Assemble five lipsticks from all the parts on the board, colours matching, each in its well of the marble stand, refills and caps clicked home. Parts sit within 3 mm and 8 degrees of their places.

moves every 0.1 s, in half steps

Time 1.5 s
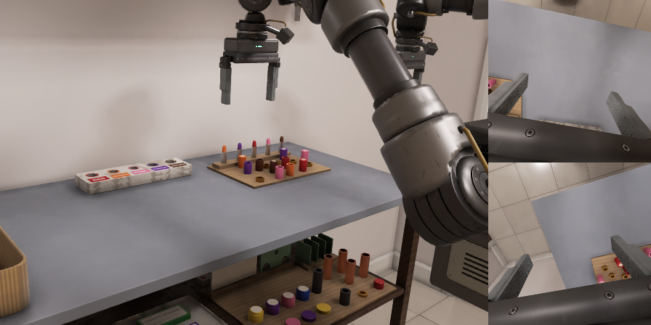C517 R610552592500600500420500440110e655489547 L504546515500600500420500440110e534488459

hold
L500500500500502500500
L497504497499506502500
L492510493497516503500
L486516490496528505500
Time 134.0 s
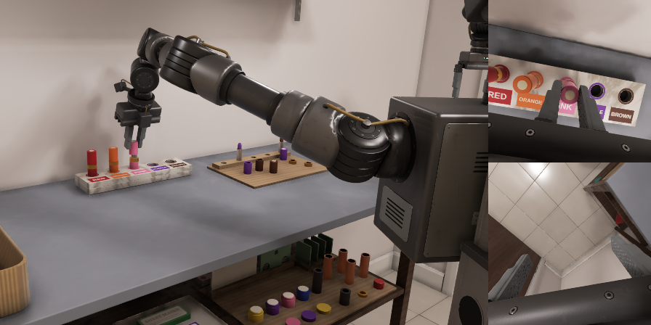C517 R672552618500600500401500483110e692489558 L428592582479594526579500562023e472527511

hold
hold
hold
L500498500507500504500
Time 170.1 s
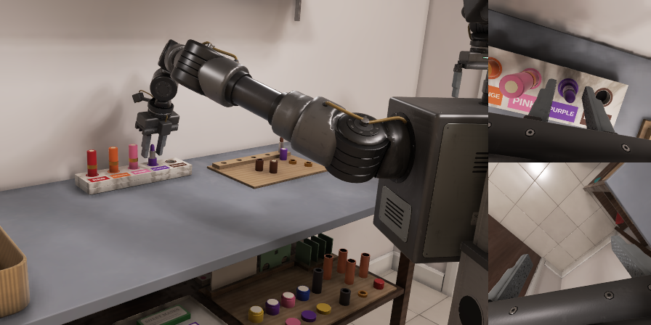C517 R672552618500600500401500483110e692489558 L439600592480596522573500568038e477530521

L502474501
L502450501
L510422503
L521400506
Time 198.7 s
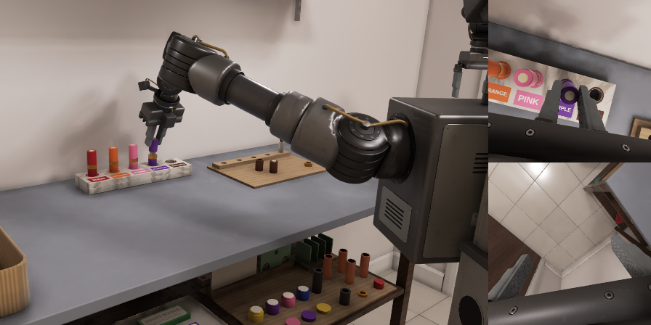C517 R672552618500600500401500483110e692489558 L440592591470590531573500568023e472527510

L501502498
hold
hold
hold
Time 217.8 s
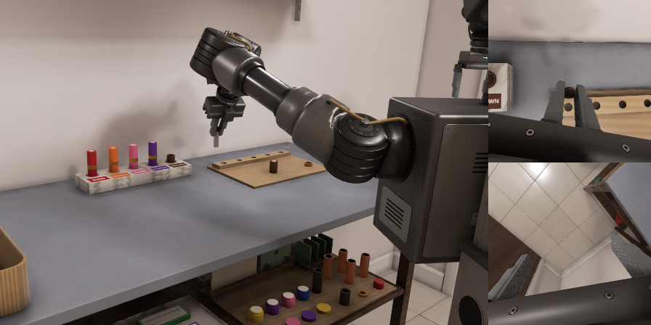C517 R672552618500600500401500483110e692489558 L483589619478586545589500545015e486523529

L398492437500498500500
L398492437
L400492438500498500500
L407494442
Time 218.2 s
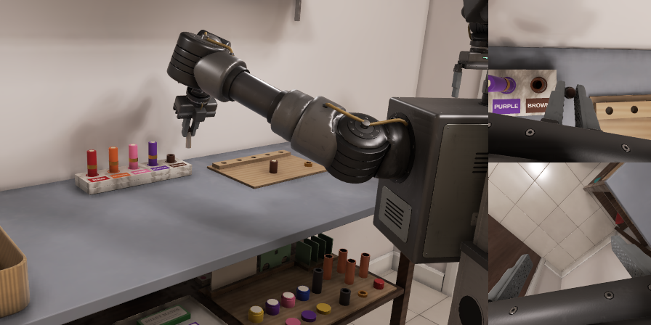C517 R672552618500600500401500483110e692489558 L461587606478587545589500546015e476525515

L421498451499498502500e472504449
L447508467
L476516484
L494514494
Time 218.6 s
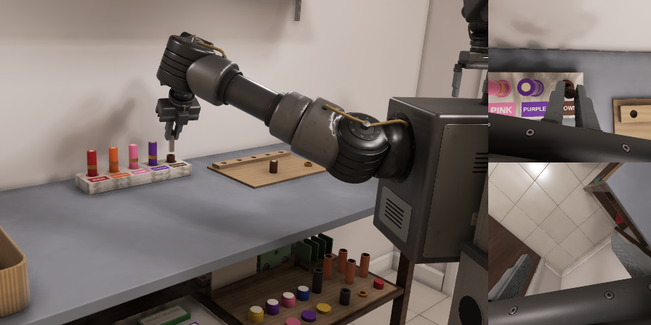C517 R672552618500600500401500483110e692489558 L451589600476587544589500546015e471527509

hold
L500500500
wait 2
L498504508
L496506513
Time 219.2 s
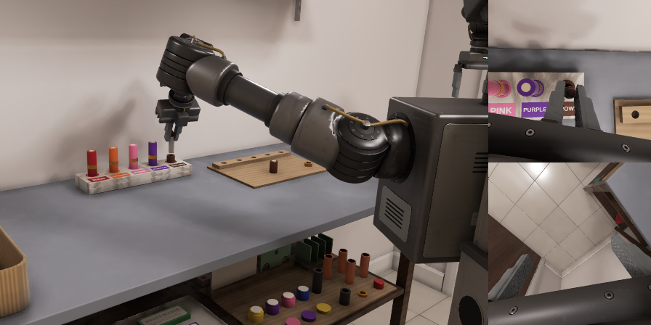C517 R672552618500600500401500483110e692489558 L451590600476586544589500546015e471527509

L496508511
L498510506
L500512500
L500514500
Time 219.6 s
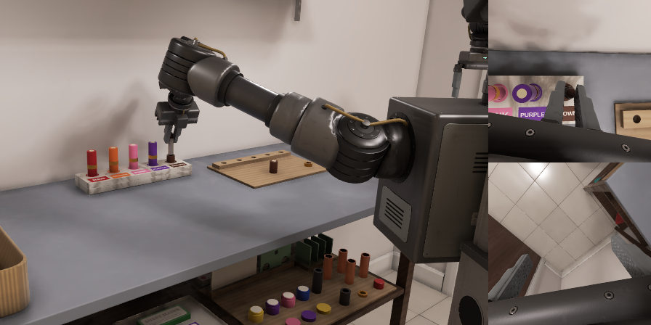C517 R672552618500600500401500483110e692489558 L451592602476587544589501546015e472528510

L502510501
hold
hold
hold
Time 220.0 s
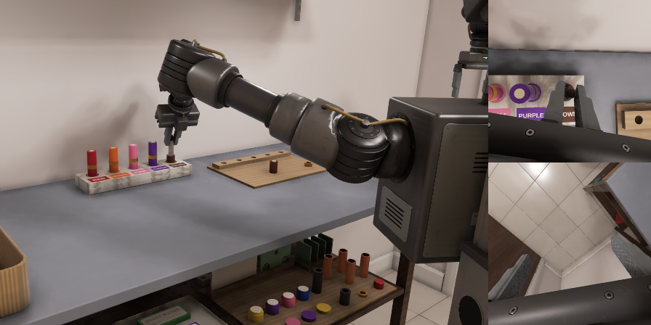C517 R672552618500600500401500483110e692489558 L451593602476586544589500546015e471529510

L501502498
L500512500
L500522500
L500528500
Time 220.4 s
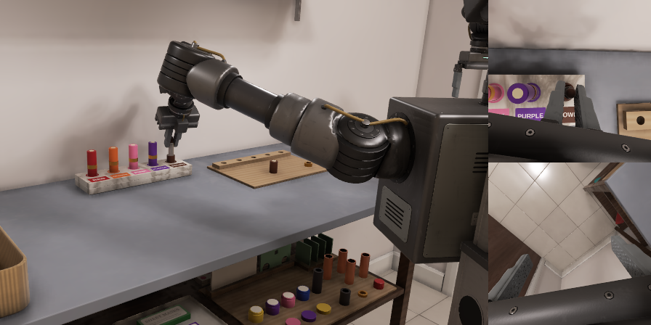C517 R672552618500600500401500483110e692489558 L451595602476587544589501546015e471530510

L499528498
L498526499e494522500
L500524500e494524500
L500524500
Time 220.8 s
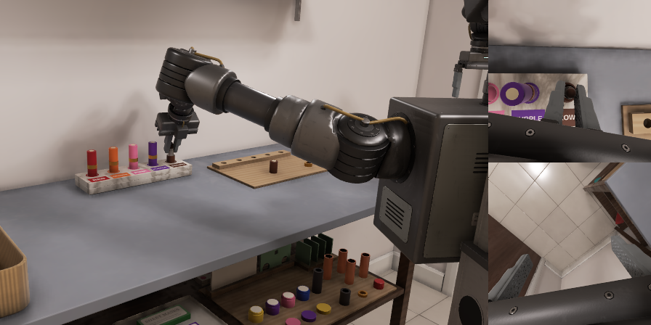C517 R672552618500600500401500483110e692489558 L451599602476586545589501547015e470533510

L500530500
hold
L498528501
hold
hold
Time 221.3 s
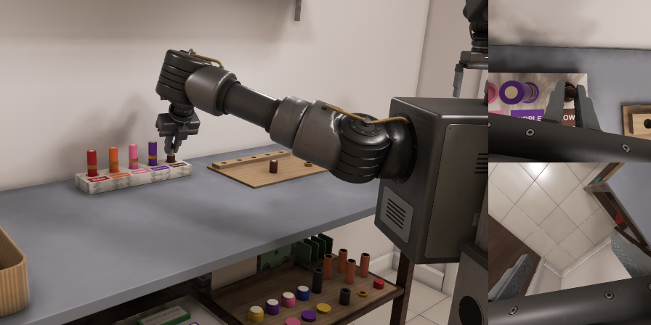C517 R673552617500600500401500483110e692489558 L451599602475585546588501547015e470534510

L498508499
L498490499
L498488499497500497500
L501488498
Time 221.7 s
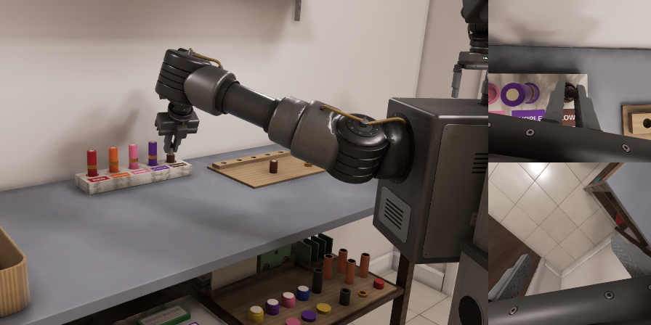C517 R672552618500600500401500483110e692489558 L451599602476586544589500546015e470533510

L502492499
hold
hold
L500506500
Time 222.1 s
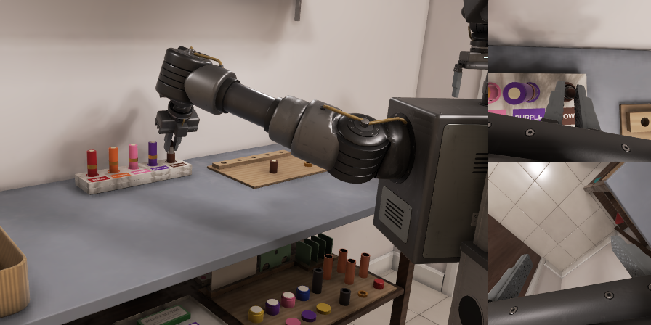C517 R672552618500600500401500483110e692489558 L451598602477587544589500547015e470533510

L500510500500500500523
L500510500
hold
hold
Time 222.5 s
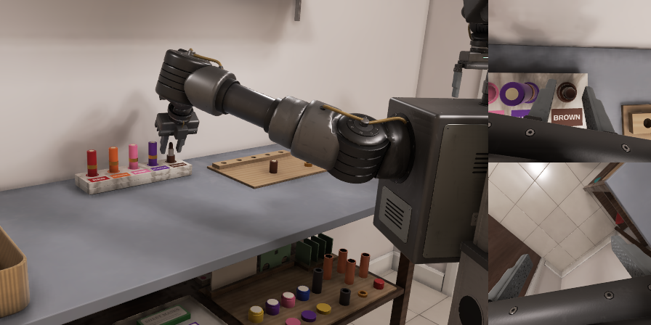C517 R672552618500600500401500483110e692489558 L451599602477587544588500547038e470534510

L501498498
L501492498
L500484500
L504460501
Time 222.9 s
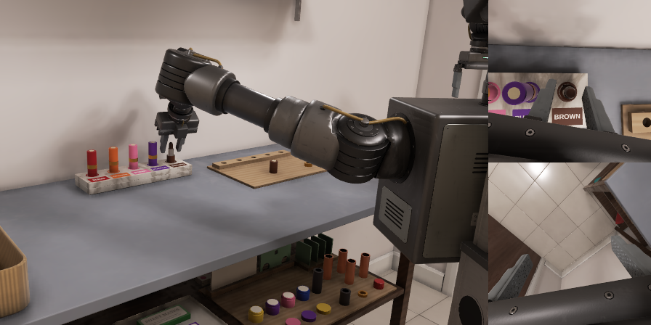C517 R672552618500600500401500483110e692489558 L451598601477587544588500547038e470533510

L510436503
L527414506498500499500
L550410509494500498500
L580434518492500498500
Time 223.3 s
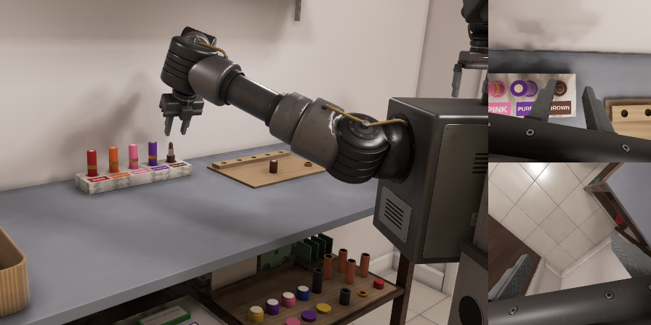C517 R672552618500600500401500483110e692489558 L455584603477587543589500546038e474526512

L602470523492498498500
L613502526493498496500e541470544
L613518526495500496500e543470543
L613522526493500496500e548476548
